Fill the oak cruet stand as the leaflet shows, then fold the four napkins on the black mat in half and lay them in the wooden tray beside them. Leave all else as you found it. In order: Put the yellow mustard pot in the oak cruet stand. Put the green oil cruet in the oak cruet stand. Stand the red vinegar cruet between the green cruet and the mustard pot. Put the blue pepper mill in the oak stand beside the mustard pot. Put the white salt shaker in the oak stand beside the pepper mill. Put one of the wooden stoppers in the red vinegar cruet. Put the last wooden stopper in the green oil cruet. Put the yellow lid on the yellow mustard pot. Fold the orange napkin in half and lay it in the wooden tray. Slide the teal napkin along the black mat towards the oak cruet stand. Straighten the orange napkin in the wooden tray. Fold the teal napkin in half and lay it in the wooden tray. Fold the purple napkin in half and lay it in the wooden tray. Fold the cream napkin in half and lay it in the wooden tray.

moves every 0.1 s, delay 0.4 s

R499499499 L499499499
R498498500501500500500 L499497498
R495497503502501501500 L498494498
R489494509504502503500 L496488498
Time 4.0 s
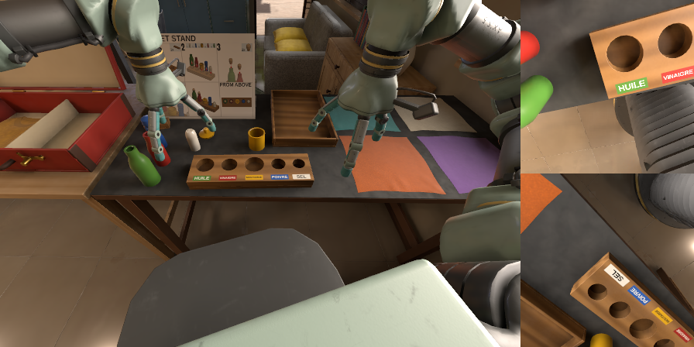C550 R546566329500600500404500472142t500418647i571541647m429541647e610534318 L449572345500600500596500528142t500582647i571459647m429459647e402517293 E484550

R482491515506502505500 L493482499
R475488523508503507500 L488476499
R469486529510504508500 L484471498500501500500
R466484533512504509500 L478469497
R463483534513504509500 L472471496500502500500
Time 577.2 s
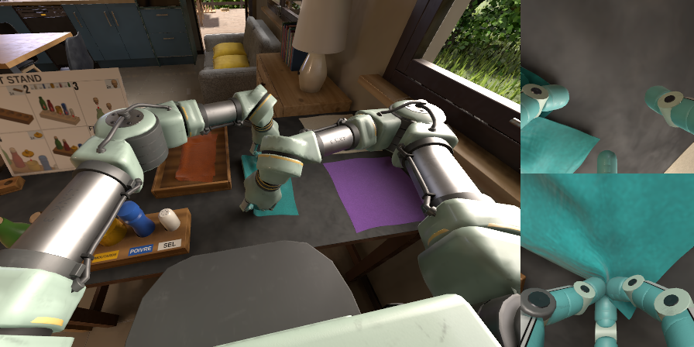C548 R494613324476595518512522403002t500490647i508503646m492503646e575555334 L506612386516590540490461591068t500542647i537479647m464479646e443551317 E490548

L498499497t500497500i498501500m502501500
L499499497501502497500t500500501i500500501m500500501
L499499497i505497503m494497503
L499500497501502498500t500501501
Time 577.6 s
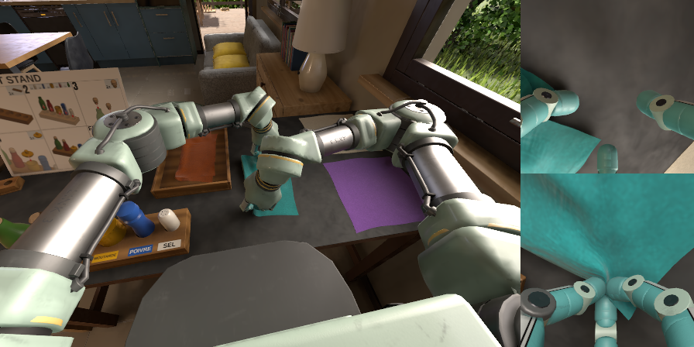C548 R494613324476595518512522403002t500490647i508503646m492503646e574555334 L506613386518590541491460591043t500531645i525486645m475486644e441552317 E490548

Li502499501m498499501
hold
L499499498
hold
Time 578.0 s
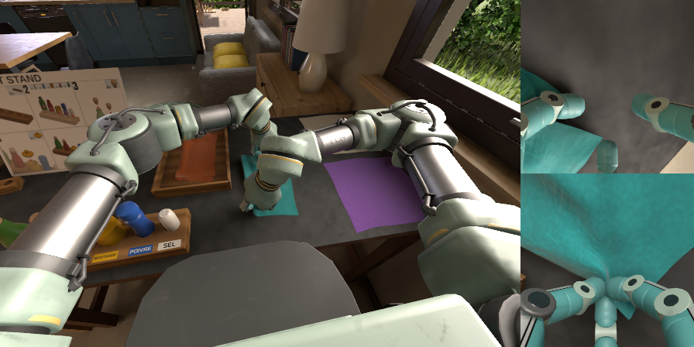C548 R494613324476595518512522403002t500490647i508503646m492503646e574555334 L506613385521589541491460591045t500531646i526485646m474485646e439553317 E490548

hold
L499498498500501500500t500499500i499500500m501500500
L499497498500503501500t500495499i495503499m505503499
L499496498501505502500t500491498i490505497m510506497
L500494498501507504500t500489496i486508495m514508495
L500494498501508505500t500490497i488507495m512507495
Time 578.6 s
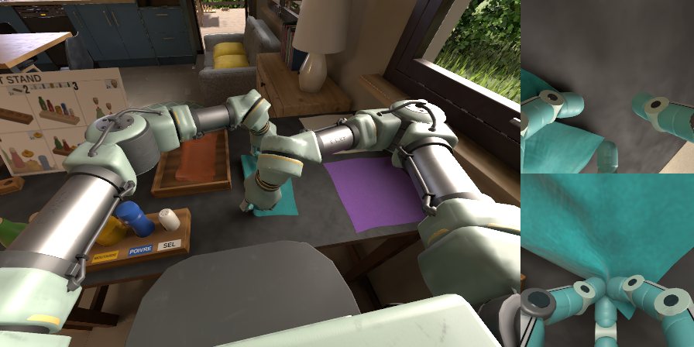C548 R494613324476595518512522403002t500490647i508503646m492503646e574555334 L506613385522588541492460591045t500531647i526485646m473485646e438553317 E490548

L500493497501509505500t500504502i505497503m495497503
L499494497501511505500
L497495496501512505500
L496497494501514505500
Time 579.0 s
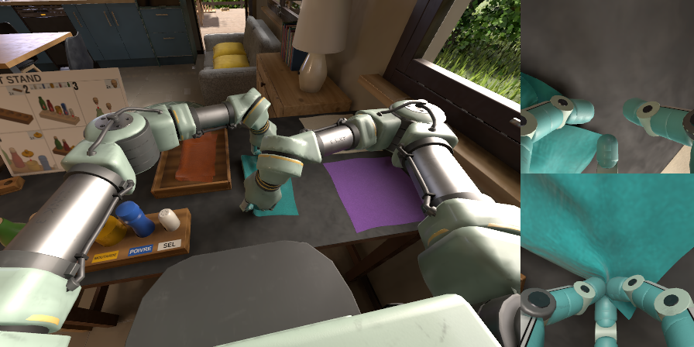C548 R494613324476595518512522403002t500490647i508503646m492503646e574555334 L506612385522589540500459591019t500520643i514492642m486492642e439552317 E490548

L495498493501515505500i502499500
L495499492502516505500
L494500492502517505500
L494500492502516504500
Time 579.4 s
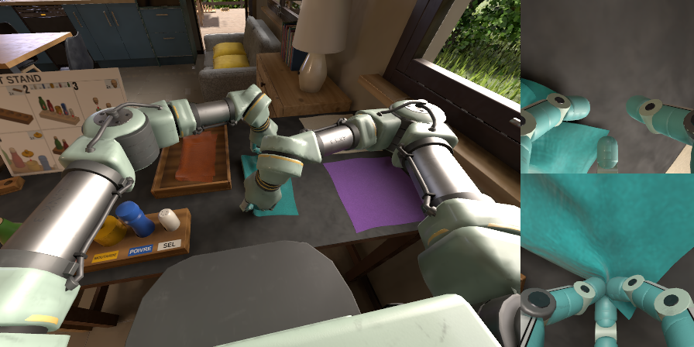C548 R494613324476595518512522403002t500490647i508503646m492503646e574555334 L506611384522590538514458590036t500526647i522487647m477487647e439550317 E490548

L494500492501515503500
L496499493501512503500
L497499495501509502500
hold
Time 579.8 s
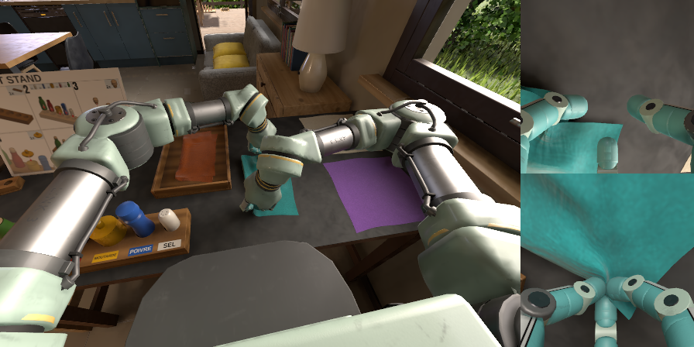C548 R494613324476595518512522403002t500490647i508503646m492503646e574555334 L504611382523590536532458585037t500527647i523487646m477487647e436550317 E490548

hold
hold
hold
hold
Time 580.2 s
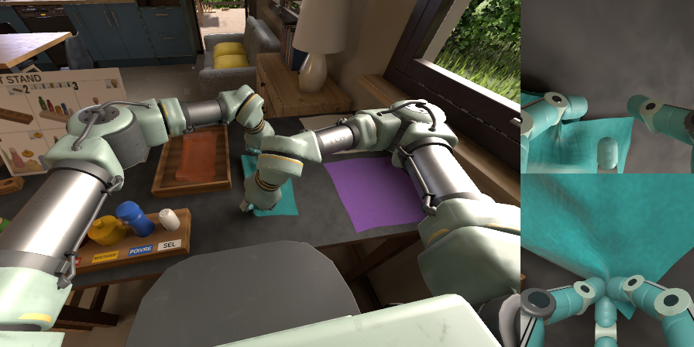C548 R494613324476595518512522403002t500490647i508503646m492503646e575555334 L504612380525591534543458580037t500527647i523487646m477487647e434549316 E490548

L499500498500500501500
L499501498
L499502498499500502500
L500502499499500503500
L500503499
L500503499500500503500
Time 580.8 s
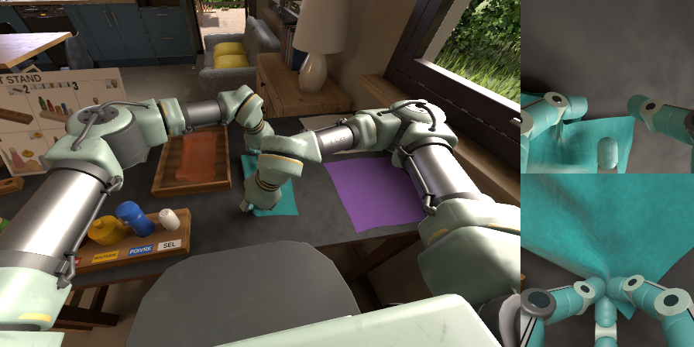C548 R494613324476595518512522403002t500490647i508503646m492503646e574555334 L503612380525591534544459580037t500527647i523487646m477487647e434549316 E490548

L500503498500500503500
L500503498500500503500
L500502498500500503500
L499502498
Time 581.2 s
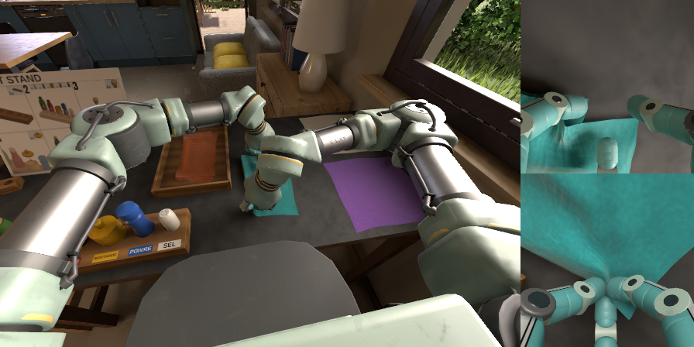C548 R494613324476595518512522403002t500490647i508503646m492503646e574555334 L503613380522592533545461580037t500527647i523487646m477487647e436549317 E490548

hold
hold
R501499499 L500500499500498501500t500504500i504498500m496497500
R502499499 L501500500500496501500t500512500i512492500m488491500
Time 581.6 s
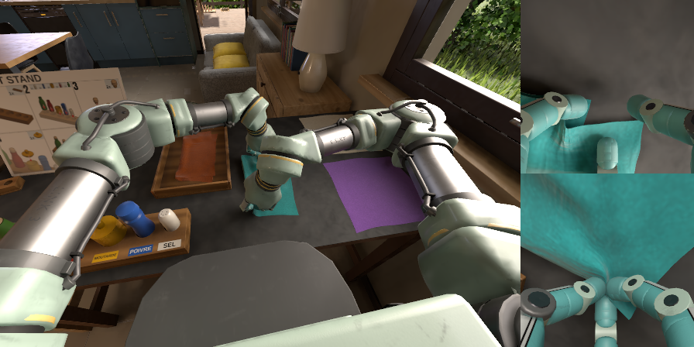C548 R494613324476595518512522403002t500490647i508503646m492503646e574555334 L504615380519593533546462580037t500527647i523487646m477487647e438549317 E490548

R504499499 L503500501500494500500t500516500i518489500m482488499
R505499499 L504499501500493500500t500512500i519488500m480487500
R505499500 L504500500499493500500i516490500m482489500
R505499500500499499500 L503501500499493500500i513491500m486492500
R505499500 L503501500500493500500m489494500
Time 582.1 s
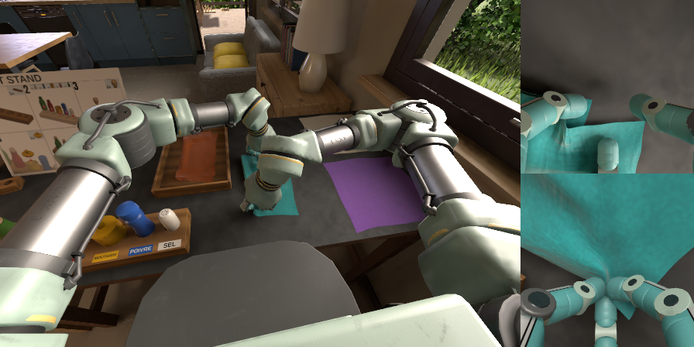C548 R495613324476595518512522403002t500490647i508503646m492503646e575555334 L504615380517593533544463581048t500534647i527485646m474485646e439549317 E490548

R505499499501500499500 L504501501500493500500m492495501
R505499499501500499500 L504501501500492500500i504496501m494497501
R506499500 L504501501500492500500i502497501m496499502
R506499500500500499500 L505502501501492500500i499498501m496501502
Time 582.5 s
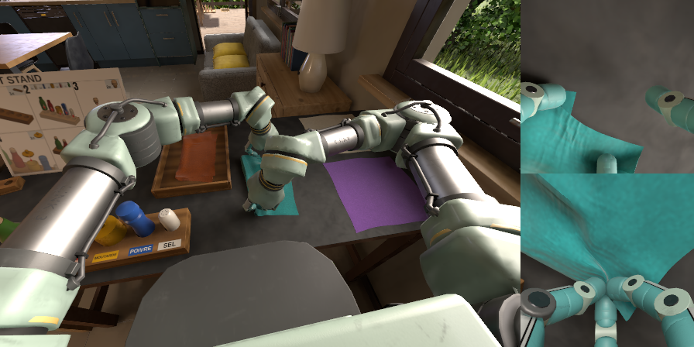C548 R496613325477596518513522403002t500490647i508503646m492503646e577555333 L505614381515593534538463585075t500543647i541477645m459476645e442548317 E490548

R506499500 L505502500501493500500i497499501m498502502
R505499500500500499500 L505502501501493500500i495500501m499503502
R504499500 L504502501501494500500i493501501m499504502
L503502501501495500500i492502501m499505502
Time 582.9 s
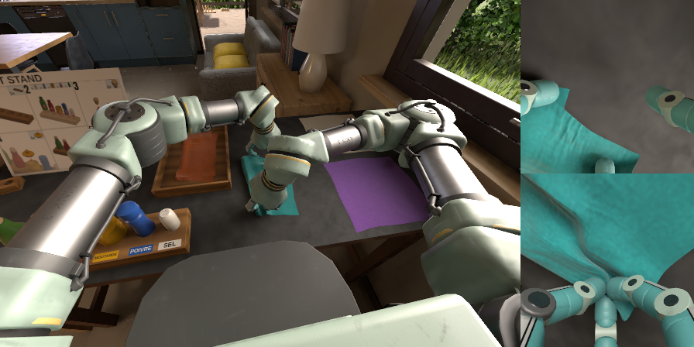C548 R498613325477596519513522403002t500490647i508503646m492503646e579555333 L506614382512593535531463588080t500543647i545475646m458473645e445548317 E490548

Li492502500m499505501
Li493502500m499505501
R500499499 L501502500i493502500m500504501
Li495502500
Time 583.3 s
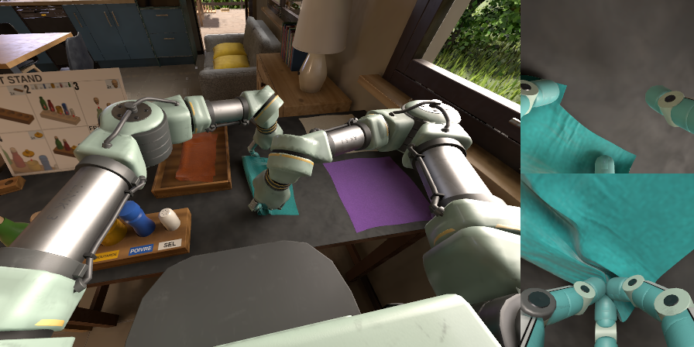C548 R500613325478596519513522403002t500490647i508503646m492503646e580554333 L507613383510593535525463590077t500543647i543475647m460474647e448548318 E490548

Lm500503501
Li499501499m500503500
R500499499 L500501500501499500500t500508500i509496500m493499500
R502499499 L501501501501498500500t500516500i517492500m483493499
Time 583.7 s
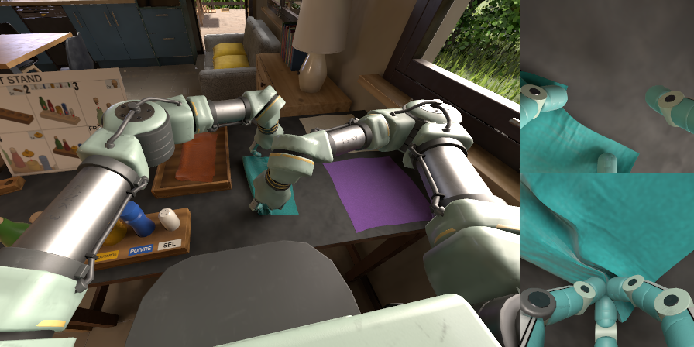C548 R500613325478596519513522403002t500490647i508503646m492503646e580554332 L507614383509593536523463590071t500543647i536478647m461478647e448548317 E490548

R503499499 L502500502501497500500t500519500i520490500m477488499
R504499499 L503500502500496500500i520489500m477487498
R504499499 L503501502500495500500i518489498m482488497
R504499499500500499500 L504502501500495500500i515491498m486490497
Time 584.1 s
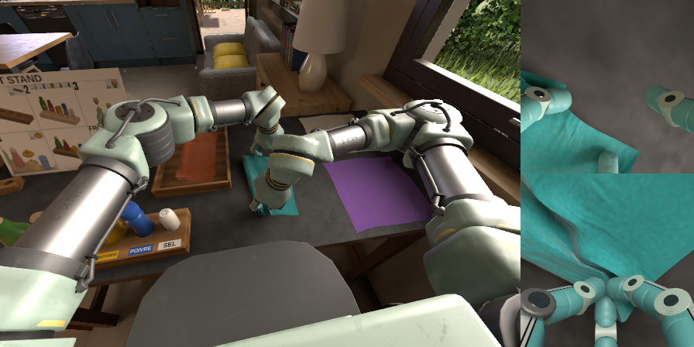C548 R500613325478596519513522403002t500490647i508503646m492503646e580554332 L508614383509593536523463590073t500546647i537478647m461479647e448548317 E490548

R504499499 L504502501500495500500i513491498m492493498
R504498500 L503501501500495500500i510492498m495495499
R504498500 L504501502500495500500m498497499
R505499500 L504501502501495500500i504495499m500499500
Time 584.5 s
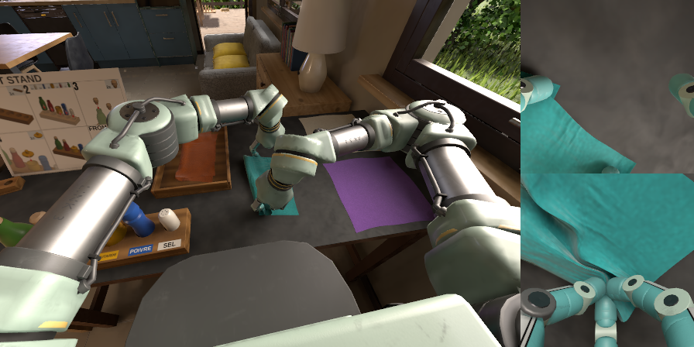C548 R502613325478596519513522403002t500490647i508503646m492503646e582554332 L509613384508593536519463591111t500563647i553471647m440468646e451548317 E490548

R505499499 L505501502501496500500i500498500m501501501
R505499499 L504501501501496500500i497500501m503503501
R504499499 L503501501501496500500i494501501m503505502
R504499499 Li493503501m504506501
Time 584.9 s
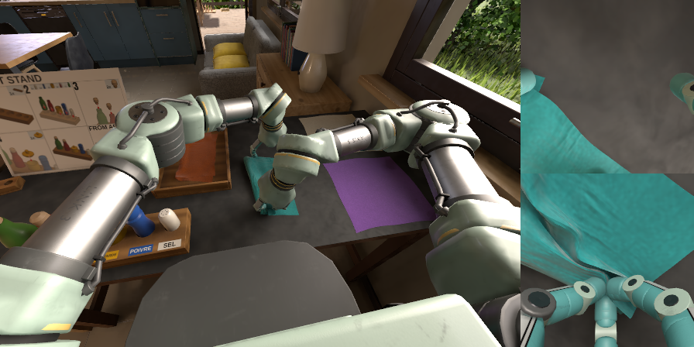C548 R503613325479596519513522403002t500490647i508503646m492503646e583554331 L510613385506593536515463592122t500563647i563464645m438463645e455548317 E490548

R503499499 Li491504501m505506501
L500501500i491504501m505507501
Li491504502m505505502
Li492504502m505504502
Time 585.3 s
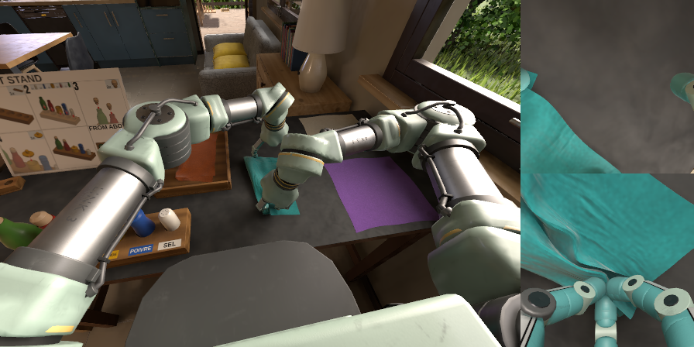C548 R505613325479596519513522403002t500490647i508503646m492503646e585554331 L511613386505593536511463592121t500563647i563464645m440463645e457548317 E490548

Li492503502m505503501
Li493503501
hold
Lm502500500
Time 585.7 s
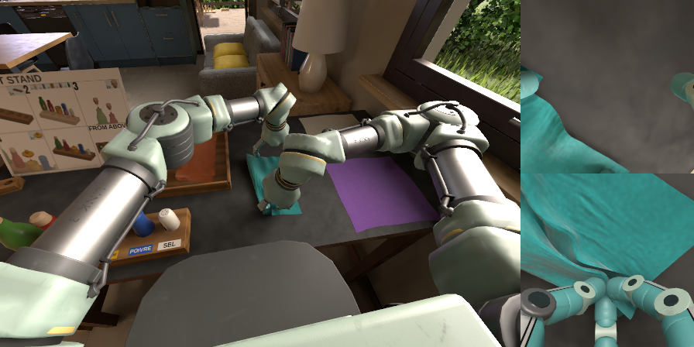C548 R506613325479596519513522403002t500490647i508503646m492503646e586554330 L511613386504593537510463592113t500563647i557467646m443469646e457548317 E490548

Li496502501
Lm501499500
Li498501500m500499500
L499499499i499501500m500498500
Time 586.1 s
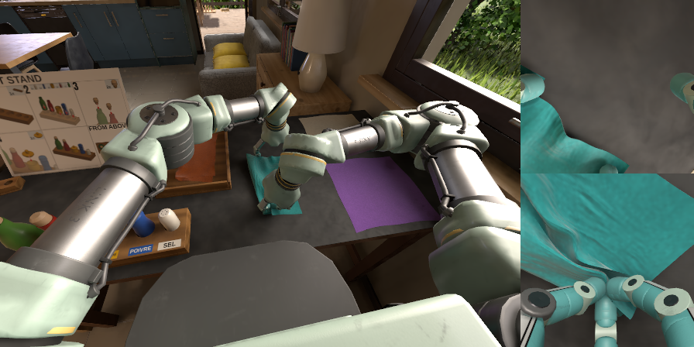C548 R506613325479596519513522403002t500490647i508503646m492503646e586554330 L511613386503593537510463592107t500563647i553469647m447471647e457548317 E490548

L499497499m499498500
L499495499i501500500
L499492499500500501500i502499500m499498500
L499489499i503499500m499499500
L500488499
L499489500
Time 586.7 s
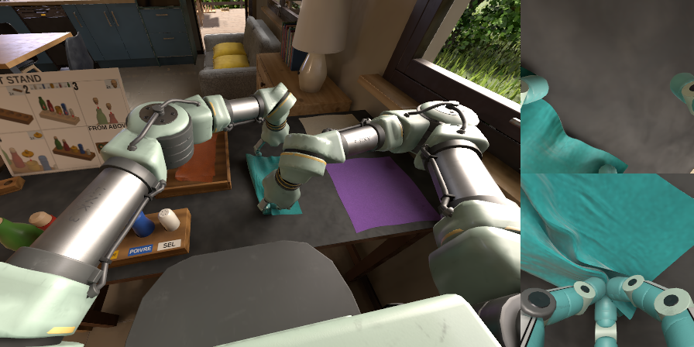C548 R506613325479596519513522403002t500490647i508503646m492503646e585554330 L511613386504593537510463592107t500563647i551470647m447469647e457548316 E490548

L499492499
L499494499
hold
hold
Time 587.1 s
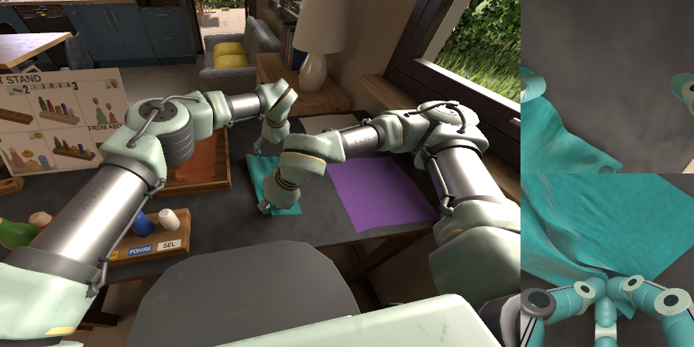C548 R506613325479596519513522403002t500490647i508503646m492503646e585554330 L511610386503593537510463592109t500563647i554469647m446468647e458546316 E490548

hold
L499498498500500501500t500495500i498501500m502502500
L498497497t500487500i490505500m509506500
L496496496500499501500
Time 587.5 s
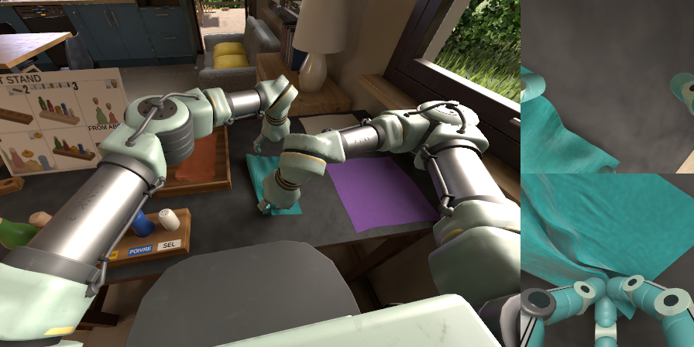C548 R506613325479596519513522403002t500490647i508503646m492503646e585554330 L511609386503593537510463592109t500563647i554469647m446468647e458545316 E490548

L494494496i490506500m510506500
L492493495500498501500t500496500i491506500m510506500
L491492495500497501500i496503500m504502500
L491493494500497501500t500496500i496502500m504502500
L490494493500497501500t500496500i497501500m502501500
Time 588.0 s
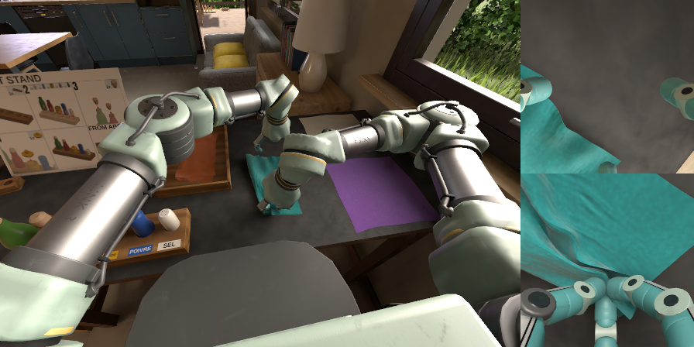C548 R506613325479596519513522403002t500490647i508503646m492503646e585554330 L511608386502593537510463592089t500551647i546473647m454473647e458544316 E490548

L490495492500497502500t500495500
L489496492500497502500t500497499i495503499m505503499
L489497493500497502500t500498500i499501500m501501500
L489497493500497501500
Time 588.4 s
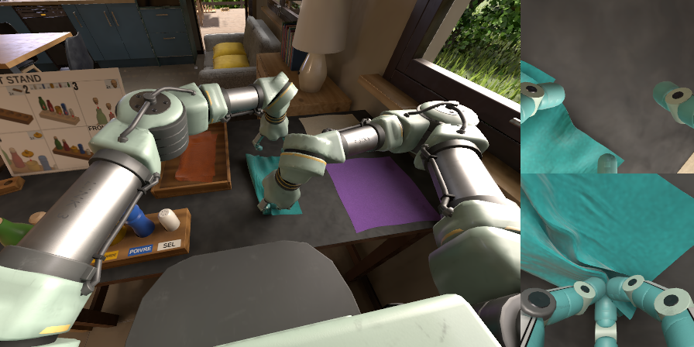C548 R506613325479596519513522403002t500490647i508503646m492503646e585554330 L508606385500593537508463593077t500548647i540477647m460477647e455542316 E490548

L489498492500497501500
L489498492500497502500
L489498493500497502500
L491498494500497502500
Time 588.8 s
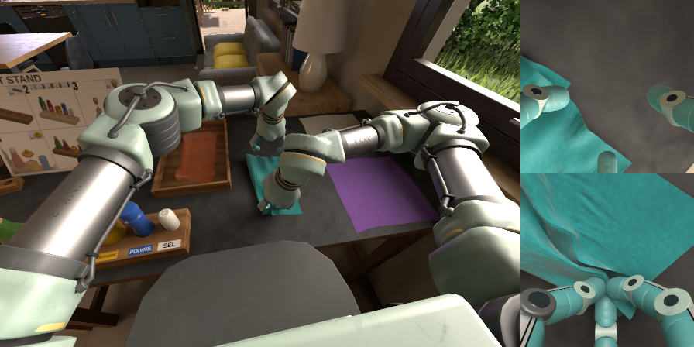C548 R506613325479596519513522403002t500490647i508503646m492503646e585554330 L505605383497593537506464593070t500544647i536479646m463479647e452540316 E490548

L493498495
L495498495
L496498497500499500500
hold
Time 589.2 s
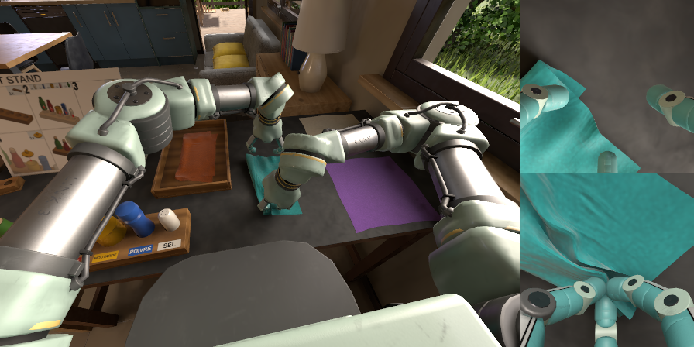C548 R506613325479596519513522403002t500490647i508503646m492503646e586554330 L502605381494593537503464593071t500544647i537479647m462479647e450539316 E490548

hold
hold
L499500498500500501500t500503500i503498500m498498500
L499501498500499503500
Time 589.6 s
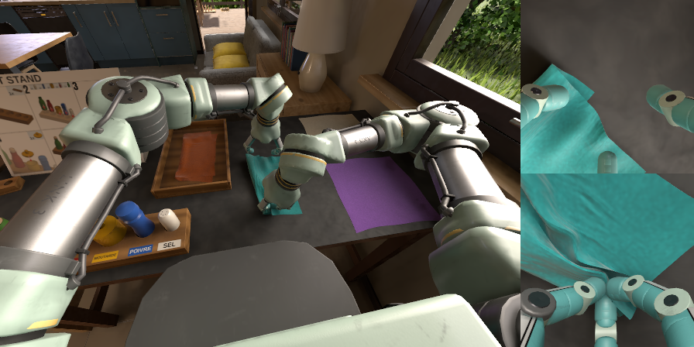C548 R506613325479596519513522403002t500490647i508503646m492503646e586554330 L500605380492593536502464593071t500544647i537479647m462479647e449538316 E490548

L499502498499499505500
L498503498499499507500
L498504498499499508500m499500500
L497505498499499509500
L497505498499498509500
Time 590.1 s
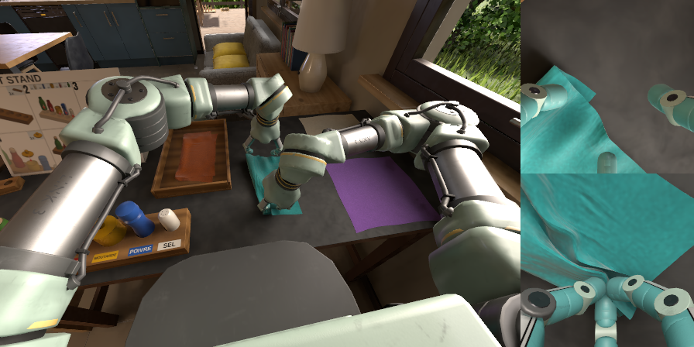C548 R506613325479596519513522403002t500490647i508503646m492503646e586554330 L500605380491593536502464593075t500546647i539477647m461477647e450538316 E490548

L497505498499498508500
L498504498499499507500
L498503498500499506500
hold
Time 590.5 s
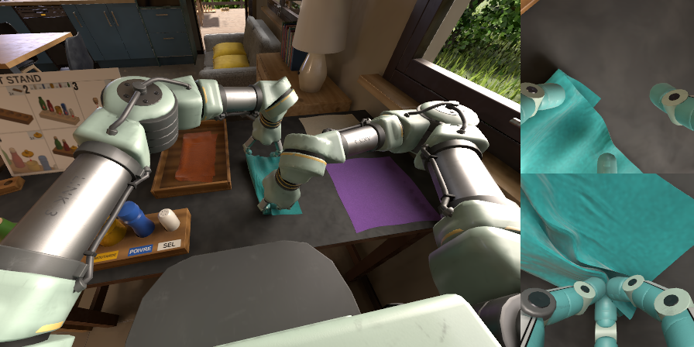C548 R506613325479596519513522403002t500490647i508503646m492503646e585554330 L499607379482592534504466594076t500546647i540477647m460477647e456539316 E490548

hold
hold
hold
L500500498t500495500i496503500m505503500
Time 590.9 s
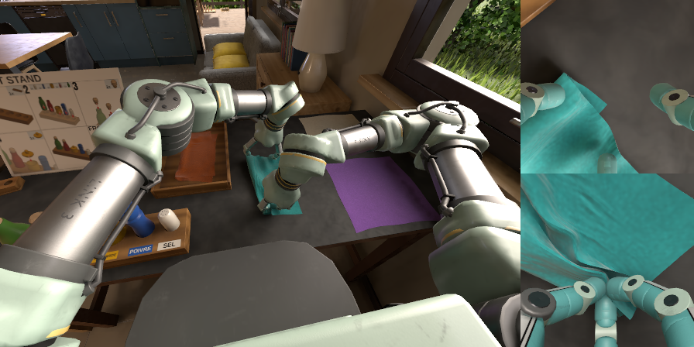C548 R506613325479596519513522403002t500490647i508503646m492503646e585554330 L498609379474591533505467594076t500546647i540477647m460477647e461540315 E490548

L501501498
L501503498499501500500t500495500i496503500
L502504497t500498500i499500500m501500500
L502504497t500495499i494503499m505503499
L502504497500501499500t500497500i497501500m502501500
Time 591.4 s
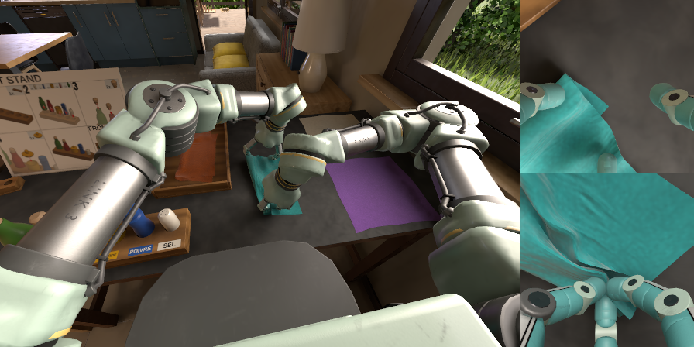C548 R506613325479596519513522403002t500490647i508503646m492503646e585554330 L498609379473590533505467594072t500544647i539478647m462478647e461540315 E490548

L502504498t500496499i495503499m505503499
L501503498500502499500t500499500i500500501m499500500
L501502498t500501500i501500500m499500500
L500500498500501500500t500501500i501499500
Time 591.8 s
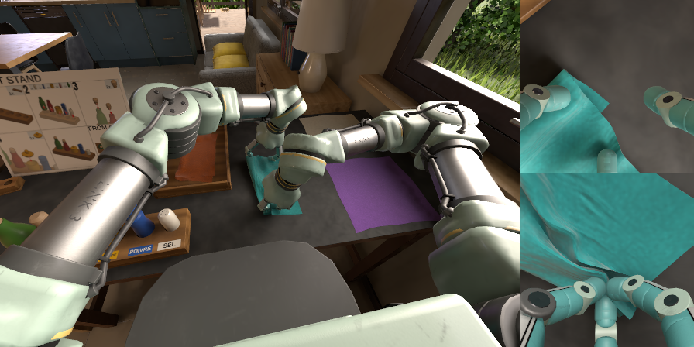C548 R506613325479596519513522403002t500490647i508503646m492503646e585554330 L499611379473591533506468594063t500539646i534480647m466480647e462541315 E490548

hold
hold
hold
L499499498500500498500m499499500
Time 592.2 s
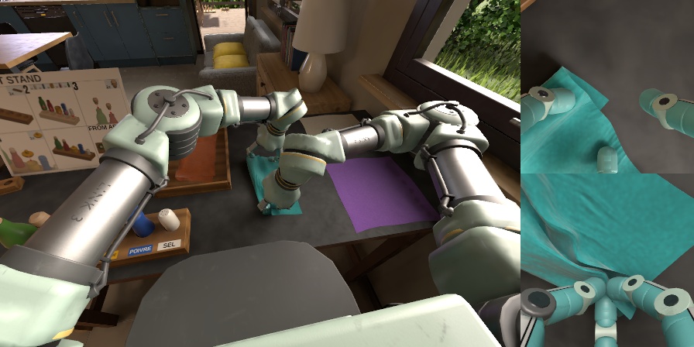C548 R506613325479596519513522403002t500490647i508503646m492503646e585554330 L500612379475591533507468594060t500538646i533481647m467481646e462542315 E490548

L498500498501499496500
L497501498501499493500
L497501498502499492500m499499501
L497502498502499490500m498498501
L497502498502499490500
L497502499502499489500
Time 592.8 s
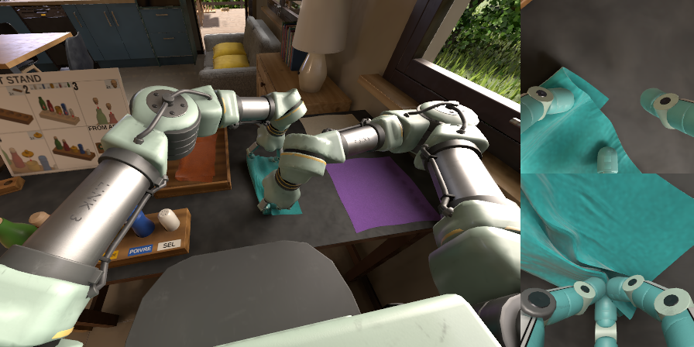C548 R506613325479596519513522403002t500490647i508503646m492503646e585554330 L500612379477591533506467594060t500538646i533481646m468481646e459542316 E490548

L497502499502499489500m497498501
L498502499502499491500m496498501
L498502498502499493500
L499501498501499495500m495498501
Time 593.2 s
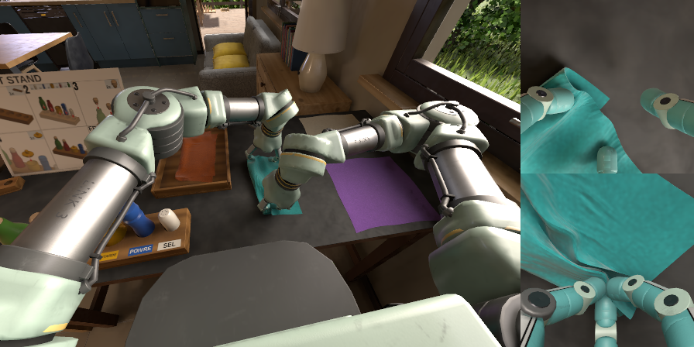C548 R506613325479596519513522403002t500490647i508503646m492503646e585554330 L500613378486593535502465594059t500538646i533481646m468482646e451543317 E490548

Lm494498501
hold
L500500499
Lm493498501
